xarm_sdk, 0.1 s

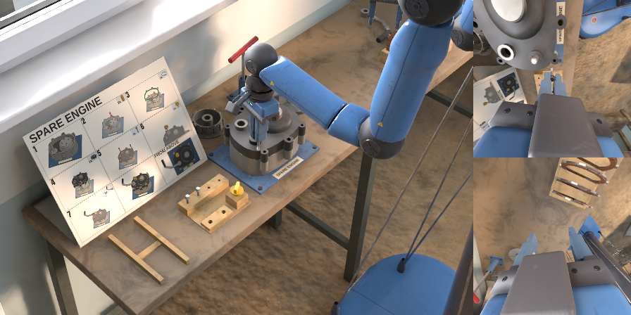R 440 -356 187, 0 0 -100, -91 -42 0, 64. L 437 229 167, 0 1 -100, -95 31 0, 9. Base. Camera -382 1313 1402, 46 -56 -70, -78 -63 0
right.set_servo_cartesian([439.8, -356.3, 187.1, -180.0, 0.0, -65.4])
right.set_gripper_position(580)
left.set_servo_cartesian([436.7, 229.0, 167.2, -180.0, 0.4, -108.0])
left.set_gripper_position(77)
base.move(0.0, 0.0, 0.0)

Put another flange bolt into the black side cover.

right.set_servo_cartesian([440.0, -356.0, 187.0, -180.0, 0.0, -65.4])
left.set_servo_cartesian([428.3, 214.4, 173.9, -179.8, -0.3, -110.0])
left.set_gripper_position(0)
base.move(0.2, 0.1, 0.0)
